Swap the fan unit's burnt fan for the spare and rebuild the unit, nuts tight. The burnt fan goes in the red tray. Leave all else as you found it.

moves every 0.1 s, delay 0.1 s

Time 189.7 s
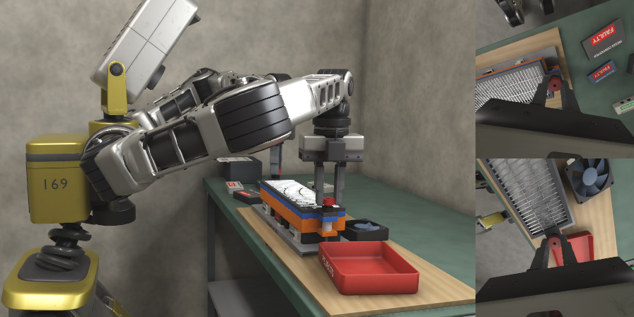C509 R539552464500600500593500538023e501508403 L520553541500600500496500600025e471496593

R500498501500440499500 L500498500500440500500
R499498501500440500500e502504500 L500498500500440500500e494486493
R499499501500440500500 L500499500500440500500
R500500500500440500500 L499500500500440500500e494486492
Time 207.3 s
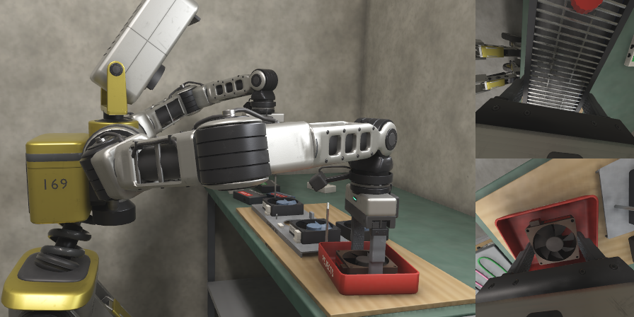C509 R550573437500600500493500600092e495518391 L513549570500600500597500524090e457509613

hold
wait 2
R500492500
R500483500
R500470500
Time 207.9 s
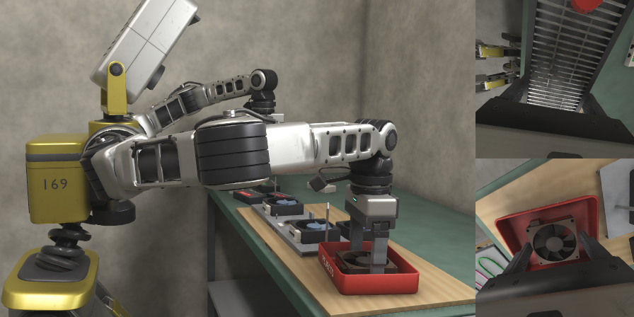C509 R550570437500600500493500600092e495517391 L513549570500600500597500524090e457509613

R500459500
R500455500
R500460503500502500500e500483507
R503473513500509500500
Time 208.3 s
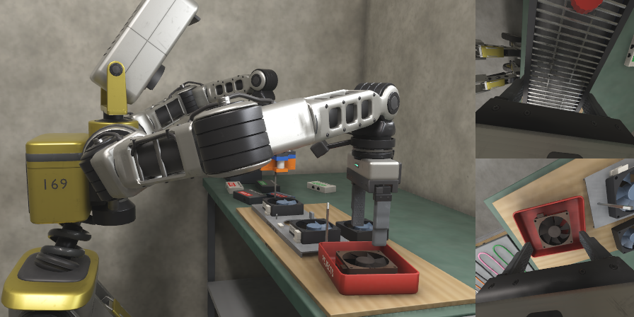C509 R551554437500600500493500600092e495511394 L513549570500600500597500524090e457509613

R506486524500517500500
R509495537500526500500
R510498547500533500500
R512500551500536500500
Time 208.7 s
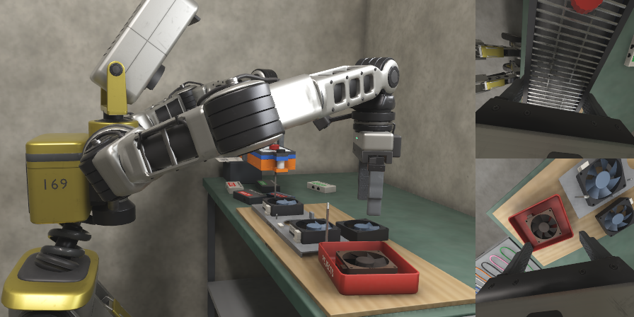C509 R553548450500600500523500597092e502506404 L513549570500600500597500524090e457509613

R512500551501537500500e518488541
R512500551501537500500
R511500551500537500503
R511507548500534500500
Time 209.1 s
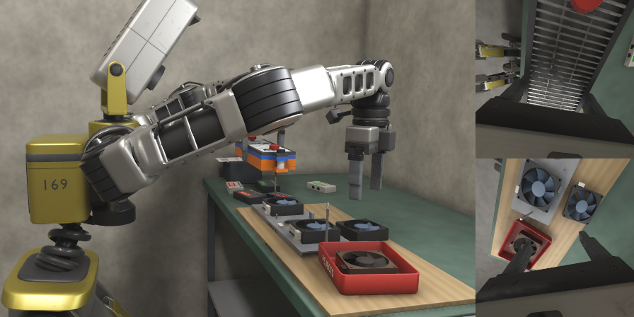C509 R558548472500600500570500571092e509502424 L513549570500600500597500524090e457510613

R510514542500530499500
R507524529501521499500
R503531516501511500500
R502527505500505500500
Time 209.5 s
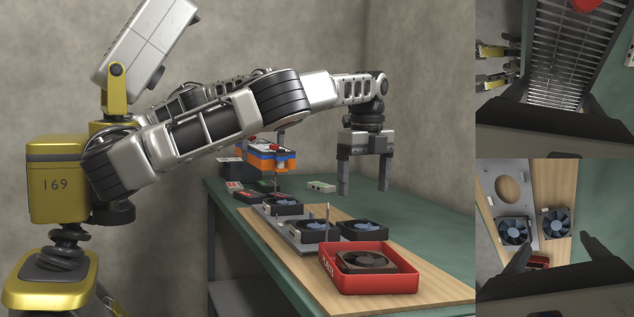C509 R562558488500600500592500538095e513506435 L513549570500600500597500524090e457510613

R501517501
R500507500
hold
hold
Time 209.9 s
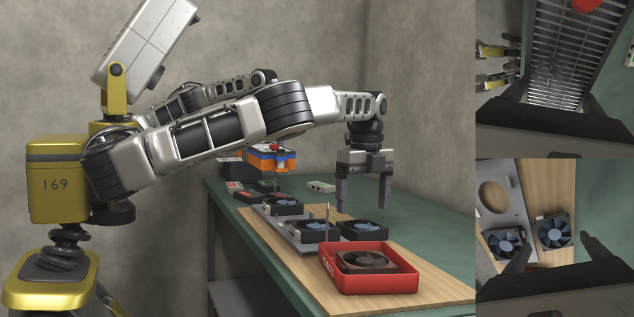C509 R562562489500600500593500537095e514507435 L513549570500600500597500524090e457510613

hold
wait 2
R500504500500500500493
R500510500
R500518500
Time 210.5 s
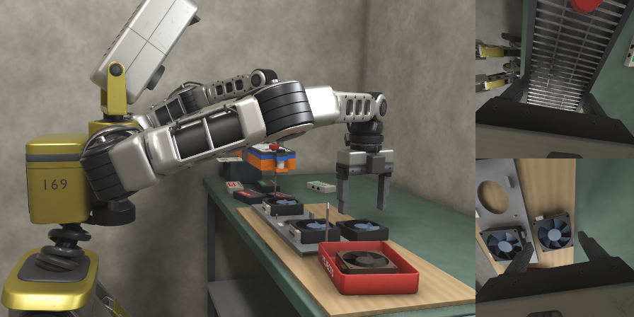C509 R562564489500600500593500537088e514508435 L513549570500600500597500524090e457510613

R500523500
R500520500e502506499
R500513500e500502499
R500506500
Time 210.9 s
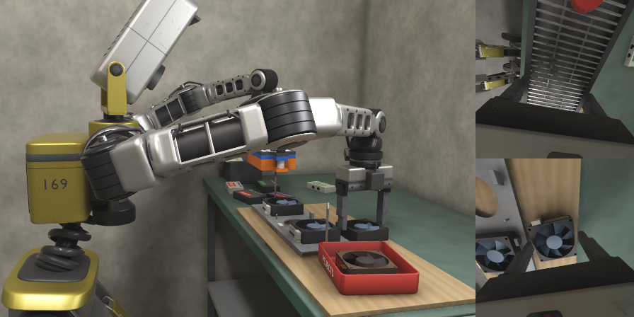C509 R562573489500600500593500537088e515511435 L513549570500600500597500524090e457509613

hold
hold
R500499500501500500460
R500499500501500500460
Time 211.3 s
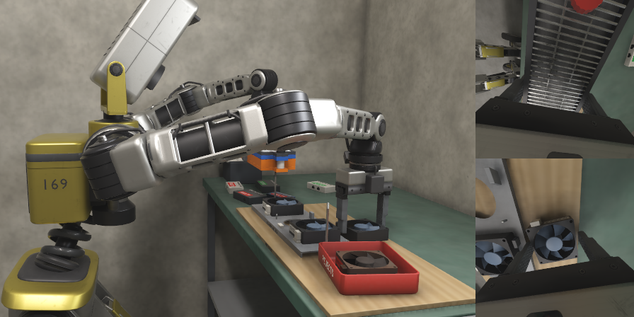C509 R562573489500600501593500537079e515511435 L513549570500600500597500524090e457509613

R499500499500500500460
R499500500500500500490
R500500500500500500490
R500500500500500500490
hold
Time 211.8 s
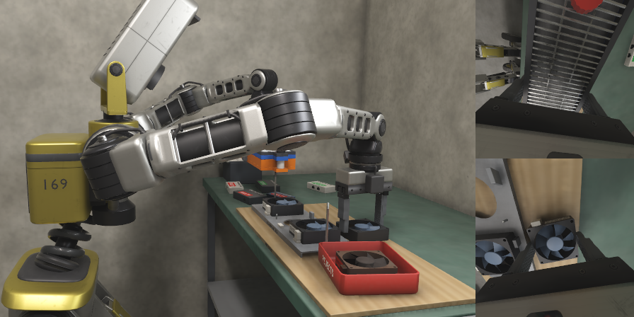C509 R562573489500600501593500537079e515511434 L513549570500600500597500524090e457509613

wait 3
R500493500
R500485500
R500473500
R499466500500499500500
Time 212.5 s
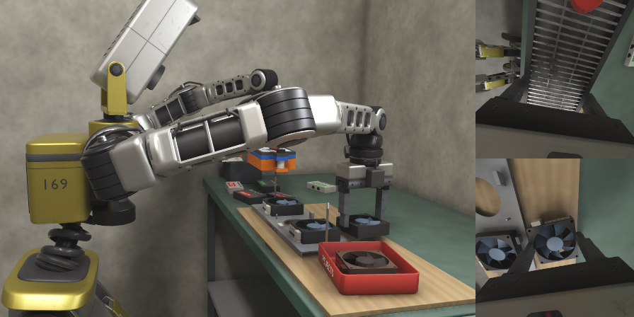C509 R562567489500600501593500537079e514509435 L513549570500600500597500524090e457509613

R497469501500496500500
R492479503500490500500
R480490508500475500500
R467497513500460500500
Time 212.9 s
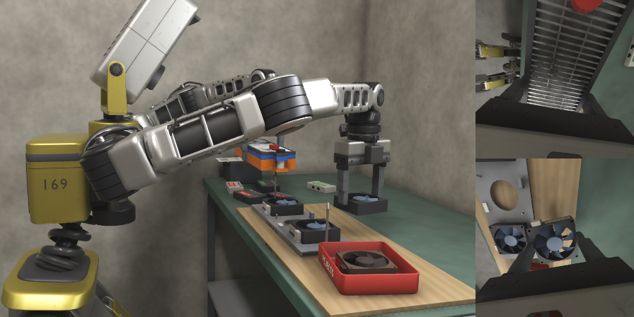C509 R558557490500600501584500554079e512505434 L513549570500600500597500524090e457509613

R458499517500449499500e497495491
R454499519500444500500e497495494
R454500519499444500500e499498498
R457500518500447500500e500500501
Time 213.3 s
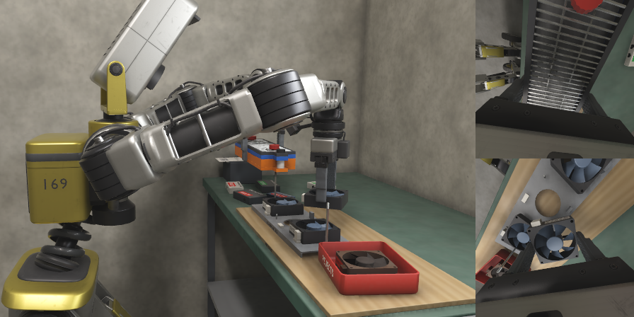C509 R537557499501600500510500600079e511503431 L513549570500600500597500524090e457509613

R467500513500459501500
R479500508500474501500
R490500504500488500500
R497500501500496500500
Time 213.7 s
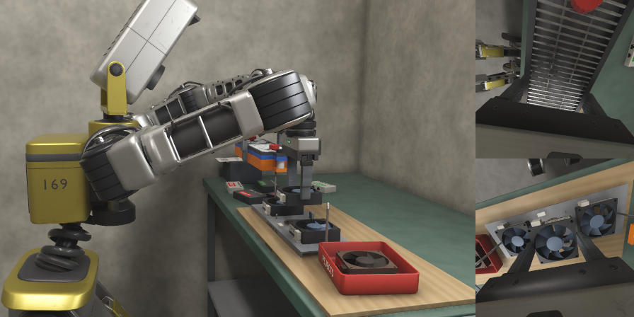C509 R529557502500600501476500597079e512504432 L513549570500600500597500524090e457510613

hold
hold
hold
R500503500500501500500
R501507500
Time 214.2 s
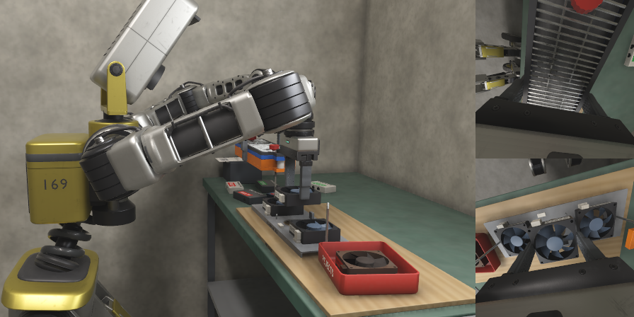C509 R529558502500600500476500597079e512504432 L513549570500600500597500524090e457509613

R501513500
R500517500
R500515500
R500510499500501500500
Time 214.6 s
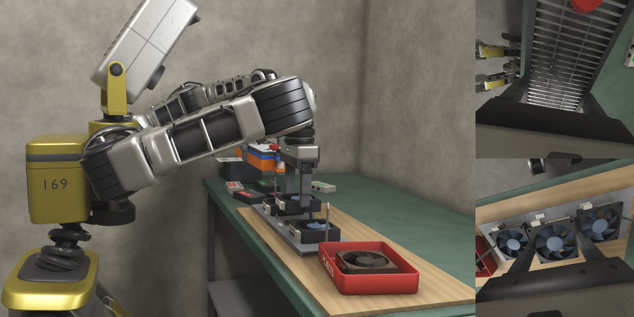C509 R529563502500600500476500597079e513507432 L513549570500600500597500524090e457509613

hold
R500501500
hold
hold
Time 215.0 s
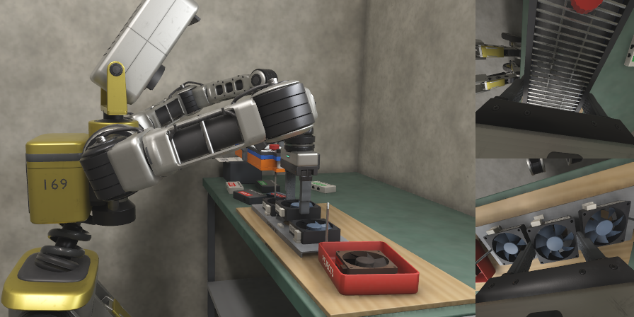C509 R529565502500600500477500597079e513507432 L513549570500600500597500524090e457509613

R499500499500499500500
hold
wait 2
R500501500
R500504500
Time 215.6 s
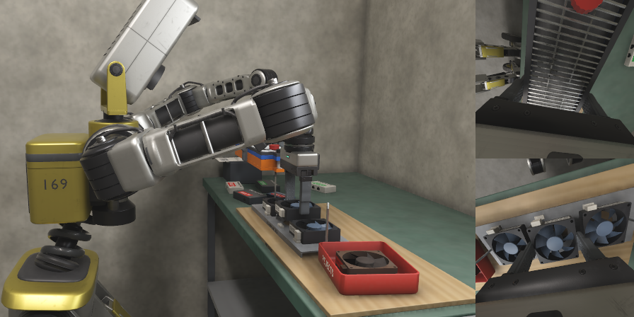C509 R529565502500600500476500597079e513508431 L513549570500600500597500524090e457509613

R499508500
R499510500
R500509500
R500506500
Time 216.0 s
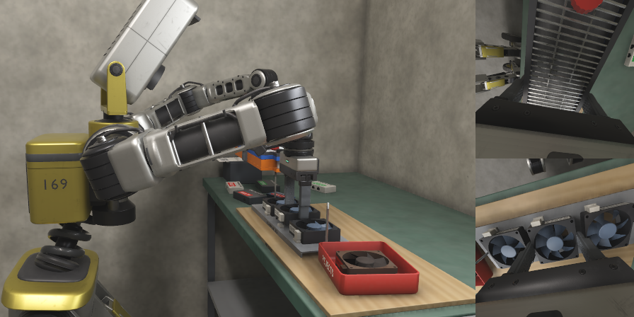C509 R529569502500600500476500597079e514509431 L513549570500600500597500524090e457509613

hold
hold
R500501500500500500510
R500501500500500500509
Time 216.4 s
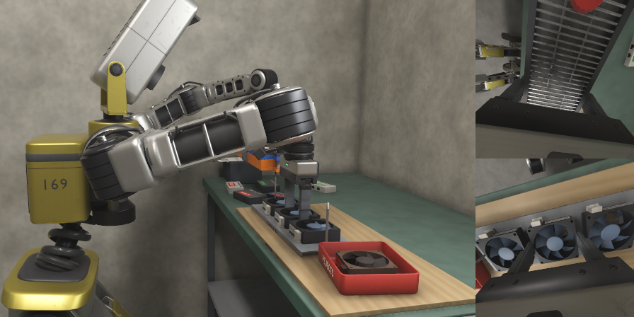C509 R529570502500600500476500597089e514510431 L513549570500600500597500524090e457509613

hold
hold
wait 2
R500493500
R500484499
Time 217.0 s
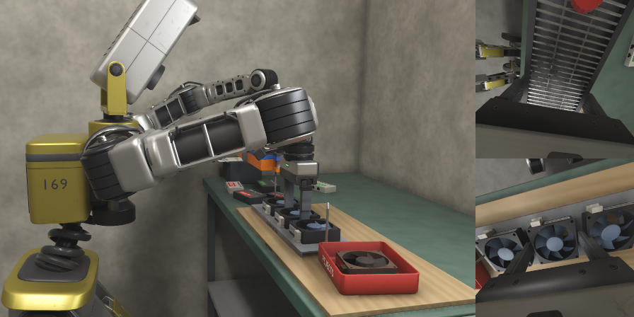C509 R529569502500600500476500597088e514509431 L513549570500600500597500524090e457510613

R501470498e494484498
R503459494
R506452485 L500499498
R510451475 L501499495
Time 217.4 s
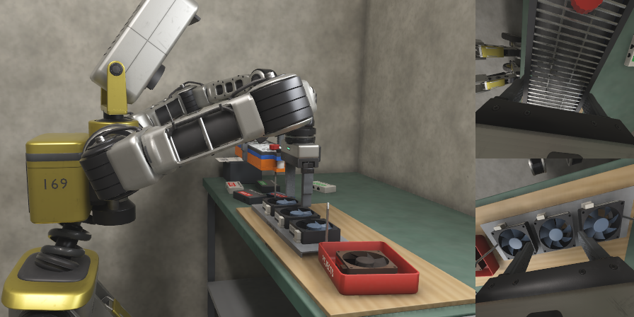C509 R530556500500600500476500597088e511502429 L513549570500600500597500524090e457509613

R514451466 L502499490
R516453462 L503498486
R516463460500497500500e488491480 L505498480
R516475460500495500500e490495481 L506499475
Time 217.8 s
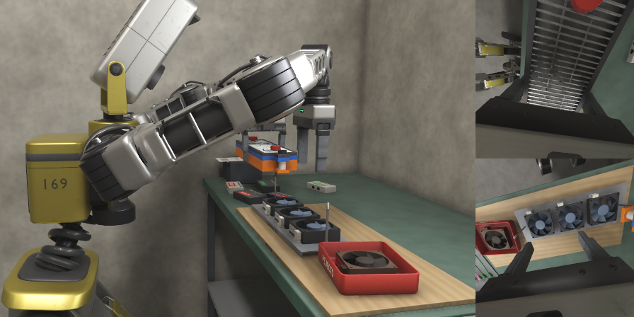C509 R536535486500600501476499597088e506498421 L514549565500600500597500524090e461508610

R517487459500496500500 L507499470
R517495460 L508499467
R517500461 L508499466
R515501465 L508499466e518492478
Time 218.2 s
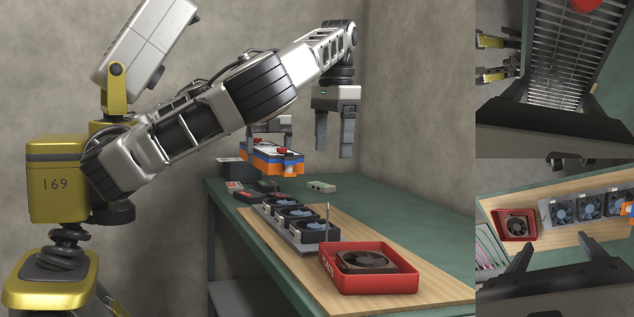C509 R543530468500600501471499596088e503500412 L517549552500600500597500524090e469506602

R511501473 L508498466e517492476
R507500483 L507498466e517494475
R504500492 L508499466e517496475
L508499466e516496474
